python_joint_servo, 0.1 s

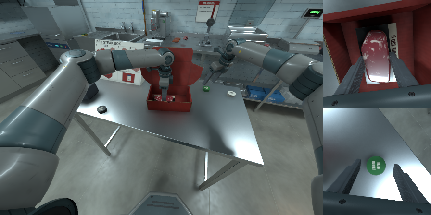R joints 96 33 -95 61 -85 73 -2, 835 -281 73, 27 15 -95, 49 -87 0, 74. L joints 96 15 -96 81 96 -86 -25, 666 27 37, 0 0 -100, 100 -1 0, 56. Torso joints 659. Base. Head 4 45. Camera 139 5 487, 70 5 -71, 8 -100 0
right.servo_j([1.680, 0.578, -1.655, 1.064, -1.477, 1.273, -0.030])
right.gripper.move(0.074)
left.servo_j([1.679, 0.266, -1.679, 1.414, 1.683, -1.504, -0.443])
left.gripper.move(0.056)
torso.move(0.659)
base.move(0.000, 0.000, 0.000)
head.move(0.075, 0.781)

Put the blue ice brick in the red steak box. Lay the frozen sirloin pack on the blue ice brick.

right.servo_j([1.681, 0.576, -1.655, 1.062, -1.477, 1.274, -0.030])
left.servo_j([1.678, 0.270, -1.679, 1.417, 1.682, -1.504, -0.444])
left.gripper.move(0.046)
